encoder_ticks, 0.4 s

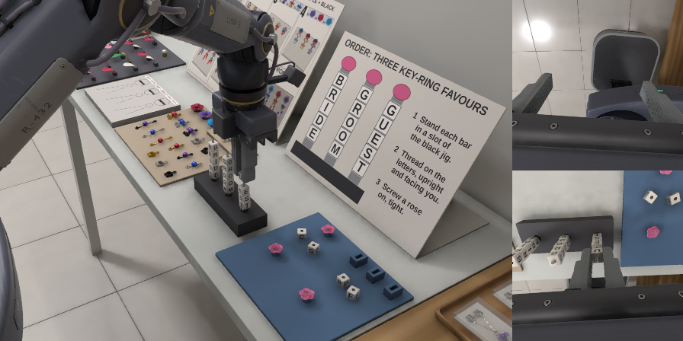R joints -24 60 5 70 -25 61 33, 535 37 106, 0 0 -100, 15 -99 0, 13. L joints -15 -10 -2 132 -22 64 24, 262 217 230, 0 0 -100, 0 -100 0, 110. Torso joints 531. Base. Camera 230 -654 615, 35 75 -56, 91 -42 0
1770,2735,2100,2849,1761,2744,2425,13,1875,1933,2023,3553,1795,2780,2320,110,531,0,0,2048

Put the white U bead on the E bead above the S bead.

1773,2751,2096,2850,1758,2727,2426,28,1875,1933,2023,3552,1795,2780,2320,110,531,0,0,2048
